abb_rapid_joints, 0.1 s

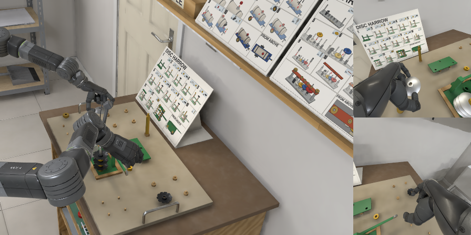R joints 130 49 -116 119 -116 75 -54, 536 -206 187, 30 30 -91, 71 -70 0, 34, tips 15 13 124, 15 80 125, 7 44 74, -10 40 66, -22 39 59. L joints 117 54 -115 103 81 -38 64, 569 182 125, 0 -42 -91, -100 1 0, 30, tips 16 -17 108, 16 -78 108, 7 -45 63, -10 -42 56, -22 -41 51. Torso joints 213. Base. Camera 64 -1255 1157, 43 70 -56, 88 -46 9
T_ROB_R: MoveAbsJ [129.6,49.1,-115.7,118.9,-116.4,75.5,-53.5], vmax, fine, tool0;
T_ROB_R: g_MoveTo 33.6;
T_ROB_R: Set_thumb [15.0,13.2,124.2];
T_ROB_R: Set_index [15.1,79.9,125.5];
T_ROB_R: Set_middle [6.5,43.7,73.9];
T_ROB_R: Set_ring [-9.8,40.3,66.0];
T_ROB_R: Set_little [-21.6,39.0,59.3];
T_ROB_L: MoveAbsJ [117.1,54.0,-115.3,103.3,81.3,-37.8,64.1], vmax, fine, tool0;
T_ROB_L: g_MoveTo 29.6;
T_ROB_L: Set_thumb [16.2,-16.8,107.6];
T_ROB_L: Set_index [15.9,-77.7,108.1];
T_ROB_L: Set_middle [6.6,-45.0,62.9];
T_ROB_L: Set_ring [-10.3,-42.1,56.2];
T_ROB_L: Set_little [-21.8,-41.4,51.3];
Set_torso [212.7];
Set_base [0.0,0.0,0.0];

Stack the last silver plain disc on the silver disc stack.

T_ROB_R: MoveAbsJ [128.6,51.6,-116.9,116.2,-118.1,72.5,-57.2], vmax, fine, tool0;
T_ROB_R: Set_thumb [14.8,13.7,124.2];
T_ROB_R: Set_index [15.1,80.0,125.5];
T_ROB_R: Set_middle [6.5,43.8,73.5];
T_ROB_R: Set_ring [-9.8,40.7,65.9];
T_ROB_R: Set_little [-21.4,39.5,59.1];
T_ROB_L: MoveAbsJ [120.9,51.3,-115.9,111.0,67.7,-45.7,89.4], vmax, fine, tool0;
T_ROB_L: g_MoveTo 14.4;
T_ROB_L: Set_thumb [15.8,-23.3,105.5];
T_ROB_L: Set_index [16.7,-71.1,106.4];
T_ROB_L: Set_ring [-10.6,-42.4,55.8];
T_ROB_L: Set_little [-21.4,-41.4,51.3];
Set_torso [210.8];
Set_base [-0.1,0.0,0.0];
